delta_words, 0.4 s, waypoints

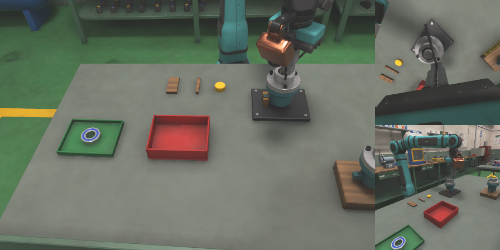R 204 503 646, -1 100 -1, 74 0 -67, 4. Camera 662, -5 73 68, 100 7 0

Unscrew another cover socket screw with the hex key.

R right 5 down 2 near 3 cw 57 close 4
